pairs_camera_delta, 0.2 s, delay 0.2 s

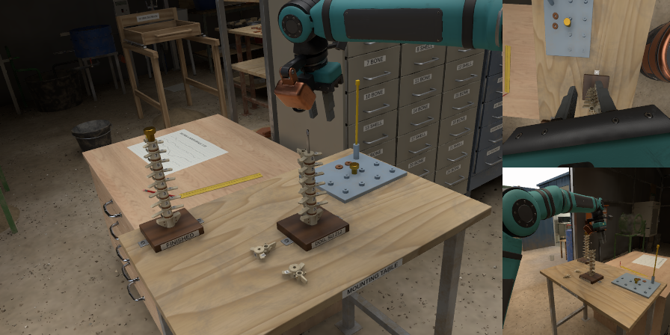R 161 -124 987, 25 79 57, 74 22 -63, 35. Camera 605, -10 -90 -43

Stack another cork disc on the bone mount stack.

position x=+38 y=+25 z=+120 rotation rx=+5.1 ry=+4.9 rz=-2.7
